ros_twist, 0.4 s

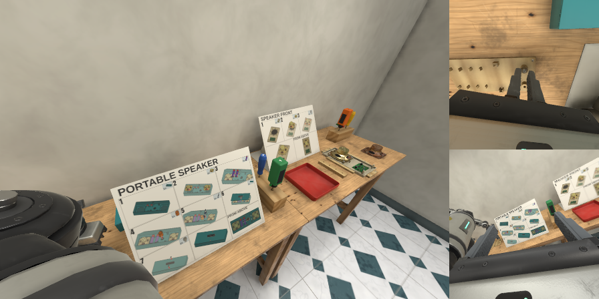R 264 -243 404, 42 91 -7, 87 -42 -25, 110. L 53 482 47, 0 0 -100, 74 -68 0, 13. Base. Head 34 34. Camera 113 50 559, 68 47 -56, 57 -83 0

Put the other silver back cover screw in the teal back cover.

right_twist: {linear: {x: 0.000, y: 0.000, z: 0.000}, angular: {x: 0.00, y: 0.00, z: 0.00}}
right_gripper: {position: 0.110}
left_twist: {linear: {x: -0.001, y: 0.001, z: -0.028}, angular: {x: 0.00, y: 0.00, z: 0.00}}
left_gripper: {position: 0.013}
cmd_vel: {linear: {x: 0.000, y: 0.000}, angular: {z: 0.000}}
head: {pan: 0.00, tilt: 0.00}
